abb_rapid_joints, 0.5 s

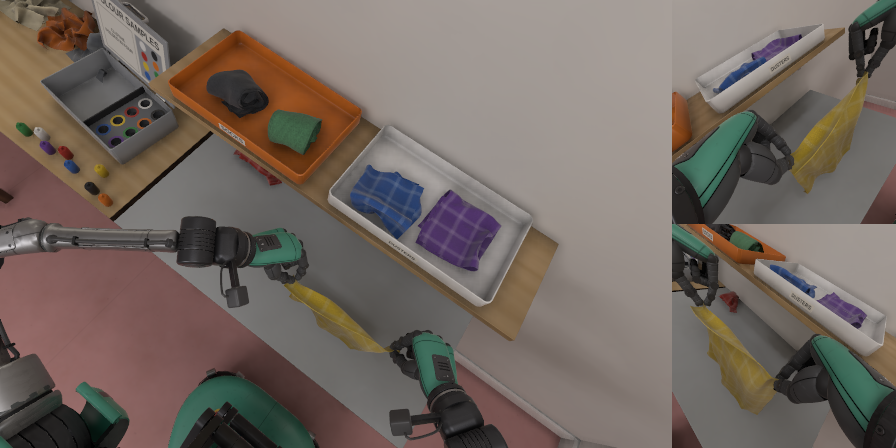R joints 73 63 -45 123 83 -69 35, 472 -119 300, -3 32 -95, 90 43 12, 0, tips 15 40 125, 17 51 125, 6 45 63, -10 43 56, -22 42 51. L joints 140 66 -118 124 98 -44 39, 468 113 295, -4 -32 -95, -91 41 -10, 0, tips 16 -40 123, 16 -54 124, 7 -45 63, -10 -43 56, -22 -42 51. Torso joints 220. Base. Camera 322 3 978, 38 15 -91, 58 -81 11
T_ROB_R: MoveAbsJ [73.4,62.5,-44.9,122.9,83.4,-68.8,35.5], vmax, fine, tool0;
T_ROB_R: g_MoveTo 0.0;
T_ROB_R: Set_thumb [15.0,39.8,125.0];
T_ROB_R: Set_index [16.7,50.6,125.4];
T_ROB_R: Set_middle [6.2,44.7,63.1];
T_ROB_R: Set_ring [-10.1,42.5,56.0];
T_ROB_R: Set_little [-21.9,41.9,51.0];
T_ROB_L: MoveAbsJ [139.7,66.3,-118.5,124.1,98.4,-44.3,38.6], vmax, fine, tool0;
T_ROB_L: g_MoveTo 0.0;
T_ROB_L: Set_thumb [15.6,-40.1,122.9];
T_ROB_L: Set_index [16.4,-54.5,124.4];
T_ROB_L: Set_middle [6.8,-44.9,62.6];
T_ROB_L: Set_ring [-10.0,-43.1,56.2];
T_ROB_L: Set_little [-22.1,-42.2,51.4];
Set_torso [220.2];
Set_base [0.0,0.0,0.0];

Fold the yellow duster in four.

T_ROB_R: MoveAbsJ [73.4,62.5,-44.9,122.9,83.4,-68.8,35.4], vmax, fine, tool0;
T_ROB_R: Set_thumb [19.0,71.6,110.3];
T_ROB_R: Set_index [23.0,21.0,109.8];
T_ROB_R: Set_middle [6.2,44.4,63.1];
T_ROB_R: Set_ring [-10.6,42.0,56.6];
T_ROB_R: Set_little [-21.5,41.9,51.0];
T_ROB_L: Set_thumb [18.7,-63.3,112.3];
T_ROB_L: Set_index [21.4,-30.5,112.2];
T_ROB_L: Set_ring [-10.2,-42.6,56.6];
T_ROB_L: Set_little [-21.4,-41.7,52.2];
